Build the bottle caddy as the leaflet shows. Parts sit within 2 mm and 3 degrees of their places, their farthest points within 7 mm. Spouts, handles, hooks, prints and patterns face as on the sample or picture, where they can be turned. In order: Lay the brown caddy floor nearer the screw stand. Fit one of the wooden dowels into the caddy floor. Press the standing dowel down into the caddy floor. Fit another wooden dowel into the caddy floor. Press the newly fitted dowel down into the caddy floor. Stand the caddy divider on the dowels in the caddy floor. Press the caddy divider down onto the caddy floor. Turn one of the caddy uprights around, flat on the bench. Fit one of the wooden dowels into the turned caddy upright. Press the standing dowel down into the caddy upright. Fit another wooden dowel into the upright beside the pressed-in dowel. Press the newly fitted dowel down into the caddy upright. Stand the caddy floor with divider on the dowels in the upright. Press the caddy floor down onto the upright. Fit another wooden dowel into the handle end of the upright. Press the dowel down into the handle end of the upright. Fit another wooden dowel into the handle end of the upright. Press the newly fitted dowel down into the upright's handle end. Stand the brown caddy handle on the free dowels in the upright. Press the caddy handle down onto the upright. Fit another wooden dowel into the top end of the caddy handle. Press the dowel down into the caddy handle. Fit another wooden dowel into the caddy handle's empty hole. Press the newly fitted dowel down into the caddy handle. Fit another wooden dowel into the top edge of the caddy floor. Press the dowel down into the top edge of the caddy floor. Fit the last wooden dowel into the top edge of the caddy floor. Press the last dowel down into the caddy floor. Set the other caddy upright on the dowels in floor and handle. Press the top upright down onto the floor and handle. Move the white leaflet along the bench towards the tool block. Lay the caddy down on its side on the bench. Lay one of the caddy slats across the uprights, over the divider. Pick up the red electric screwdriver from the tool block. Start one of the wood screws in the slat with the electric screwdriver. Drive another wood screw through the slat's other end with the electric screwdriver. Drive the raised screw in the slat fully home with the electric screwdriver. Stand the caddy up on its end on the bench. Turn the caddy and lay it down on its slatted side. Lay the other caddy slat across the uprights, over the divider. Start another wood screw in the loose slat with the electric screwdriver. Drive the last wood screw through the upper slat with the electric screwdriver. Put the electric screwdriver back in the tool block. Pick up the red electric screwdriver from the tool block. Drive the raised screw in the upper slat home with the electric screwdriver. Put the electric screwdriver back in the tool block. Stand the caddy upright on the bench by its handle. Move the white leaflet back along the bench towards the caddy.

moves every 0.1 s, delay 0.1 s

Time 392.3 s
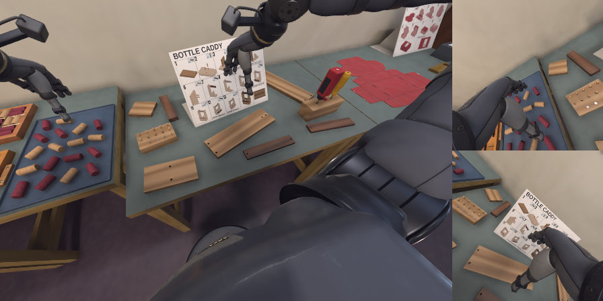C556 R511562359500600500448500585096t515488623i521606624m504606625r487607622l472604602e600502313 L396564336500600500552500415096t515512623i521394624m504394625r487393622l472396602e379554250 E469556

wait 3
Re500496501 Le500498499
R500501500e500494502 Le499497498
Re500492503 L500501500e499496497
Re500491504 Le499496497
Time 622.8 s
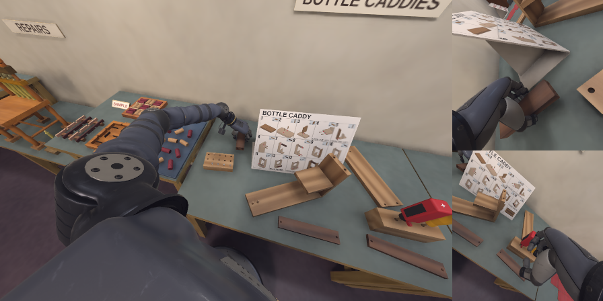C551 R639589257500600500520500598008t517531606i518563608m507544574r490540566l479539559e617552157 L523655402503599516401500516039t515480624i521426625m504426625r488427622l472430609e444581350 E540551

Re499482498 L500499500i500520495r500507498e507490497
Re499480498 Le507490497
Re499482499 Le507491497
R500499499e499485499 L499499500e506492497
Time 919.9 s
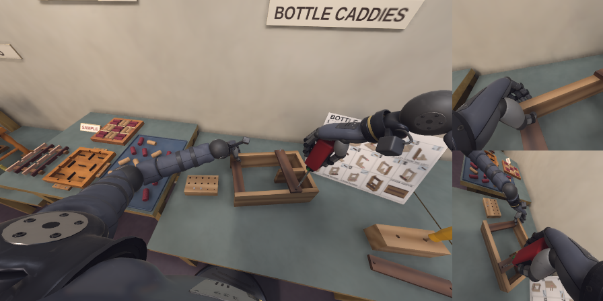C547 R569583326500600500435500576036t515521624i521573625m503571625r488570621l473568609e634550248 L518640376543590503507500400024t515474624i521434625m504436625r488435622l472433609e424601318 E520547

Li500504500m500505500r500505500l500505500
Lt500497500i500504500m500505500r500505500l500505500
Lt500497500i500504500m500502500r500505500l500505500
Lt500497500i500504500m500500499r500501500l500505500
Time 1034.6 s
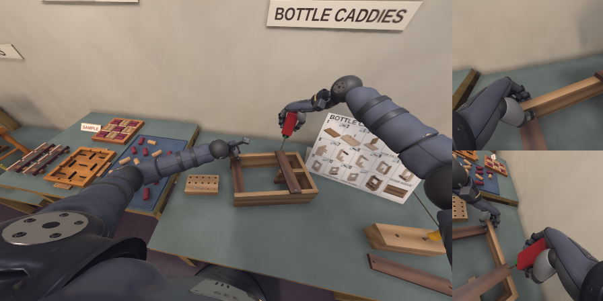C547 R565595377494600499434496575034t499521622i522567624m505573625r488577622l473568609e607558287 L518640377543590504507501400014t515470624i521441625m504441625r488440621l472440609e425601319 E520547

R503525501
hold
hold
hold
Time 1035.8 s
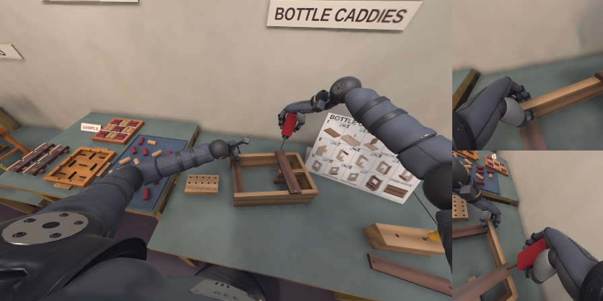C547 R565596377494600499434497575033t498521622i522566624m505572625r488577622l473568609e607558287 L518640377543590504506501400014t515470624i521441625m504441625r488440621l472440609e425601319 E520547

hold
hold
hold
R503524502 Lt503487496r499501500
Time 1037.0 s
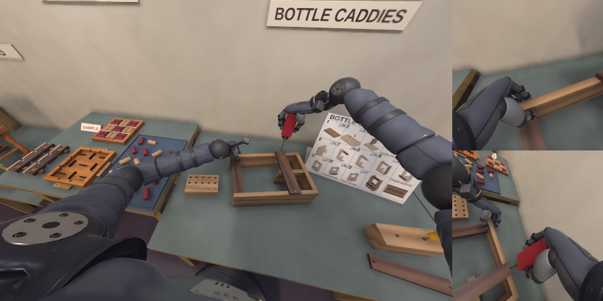C547 R565596377494600499433497575033t498521622i522566624m505572625r488577622l473568609e607559287 L518640377543590504506501400013t515470624i521442625m504441625r487441621l472440609e425601319 E520547

hold
hold
hold
hold
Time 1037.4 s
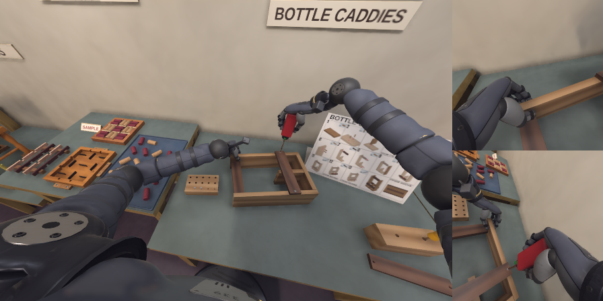C547 R565597377494600499433497574033t497521621i522565624m505572625r488578622l473568609e607559287 L518640377543590504506501400013t515470624i521442625m504441625r487440621l472440609e424601319 E520547

R503523502
R503524502
R503524502
R503525502
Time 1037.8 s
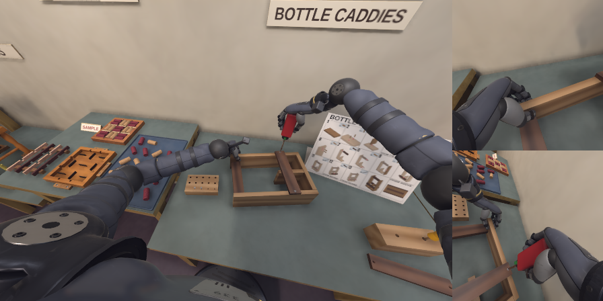C547 R565597377494600499433497574033t497521621i522565624m505572625r488578622l473568609e607559287 L518640377543590504506501400013t515470624i521442625m504441625r487440621l472440609e424601319 E520547

hold
R504525502
R504525501
hold
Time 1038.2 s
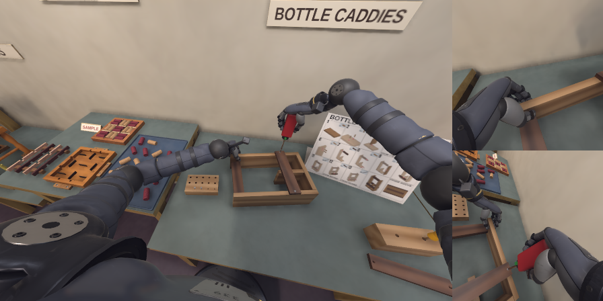C547 R565597377494600499433497574032t494521621i522563624m506572624r488578622l473568609e607559287 L518640377543590504506501400013t515470624i521442625m504441625r487440621l472440609e425601319 E520547

R503526502
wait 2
R503524501
R502513501499501501500
R501501500500500501500
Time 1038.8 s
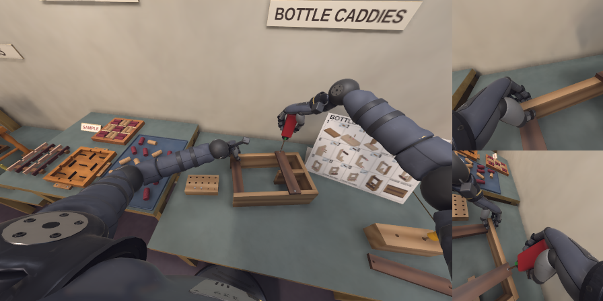C547 R565597377494600499433497574032t494521621i522563624m506572624r488578622l473568609e607559287 L518640377543590504506501400013t515470624i521442625m504441625r487440621l472440609e425601319 E520547

R501498501
R500496501
R499492500
R499488500t515536489i498484495r501495499
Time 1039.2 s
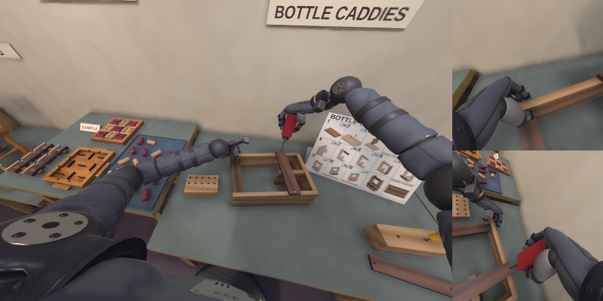C547 R565596376495600498433498574034t501521622i522568625m505573625r487577622l473568609e607558285 L518639376543590503506501400013t515470624i521442625m504441625r487440621l472440609e424601318 E520547

R499484501t511535489i498482494
R500486500501500501500
R500491499t507535489i498480493m500488496
hold
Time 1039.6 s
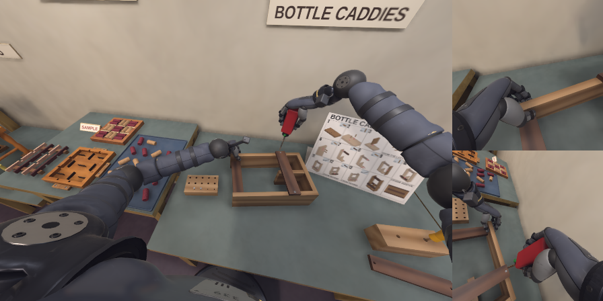C547 R564591376493600499433496574035t503522623i522569625m505573626r487576622l473568609e607556285 L518640376543590503506501400013t515470624i521442625m504441625r487440621l472440609e424601318 E520547

Rt506534489
hold
Rt506534489i499481494
hold
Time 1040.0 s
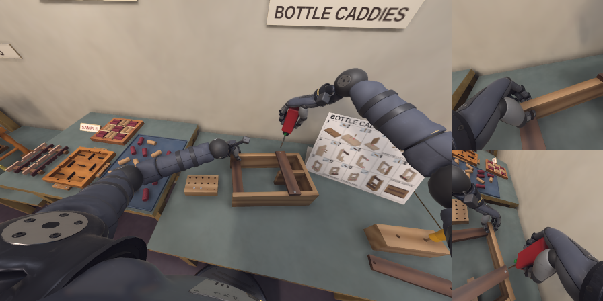C547 R564590376493600499433496574034t500522622i522569625m505573626r487577622l473568609e607556285 L518640376543590503506501400013t515470624i521442625m504441625r487440621l472440609e424601318 E520547

Rt505533489
hold
Lt502491498i500504499m500503499r500501500
Lt499500500i500500501m500501500r500501500
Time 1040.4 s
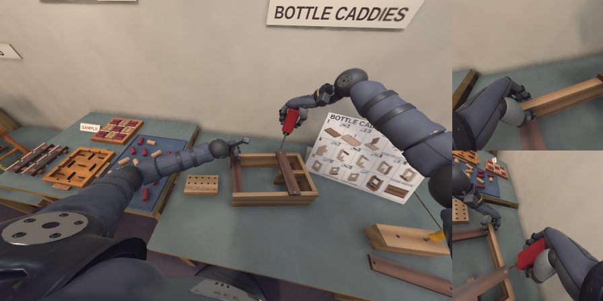C547 R564590376493600499433496574034t498522622i522568625m505573625r487577622l473568609e607556285 L518640376543590503506501400013t515470624i521442625m504441625r487440621l472440609e424601318 E520547

Rt506533490i498483494r502495499 Lt500501500i500498500m500498500r500498500l500498500
Lt500502500i500497500m500497500r500497500l500497500
Lt500503500i500496500m500495500r500495500l500495500
Lt500507500i500490500m500491500r500492500l500491500
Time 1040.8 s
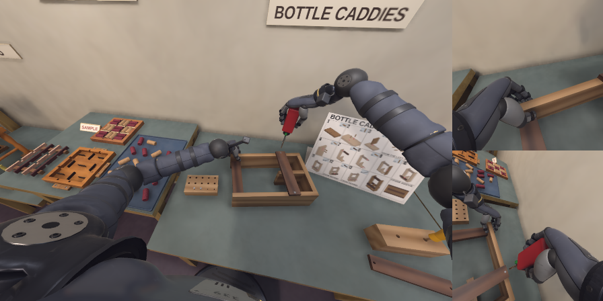C547 R564591376493600499433496574034t497522621i521567625m505573625r488578622l473568609e607556285 L518640376543590503506500400019t515473625i521440626m504439625r487438621l473438609e424601318 E520547

Lt500511499i500488500m500489500r500489500l500489500
Rt506532490r501495499 Lt500506500r501492500l500490500
Lt500501500r501495500
hold
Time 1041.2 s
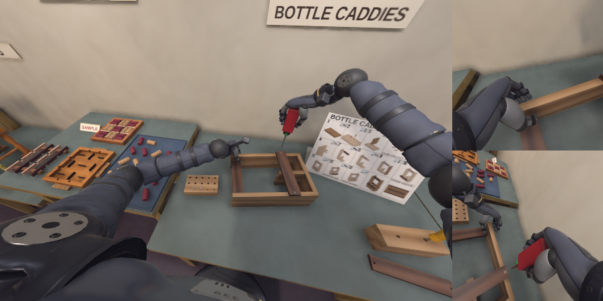C547 R564591376493600499433496574033t495522621i521567625m505573625r488579622l473568609e607556285 L518640376543590503507500400039t515482624i521428626m504428625r487427621l473426609e424601318 E520547

hold
hold
L498495499
L495489499
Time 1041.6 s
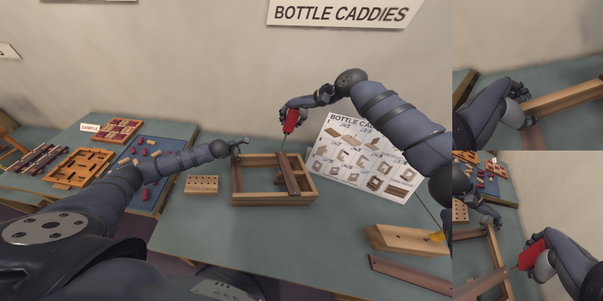C547 R564591376493600499433496574032t493523620i521566624m505573625r488579621l473568609e607556285 L518640376543590503507500400038t515480625i521427626m504427625r488426621l473424609e424601318 E520547

L491482499
L490479499e489488504
L491481499
L494486499
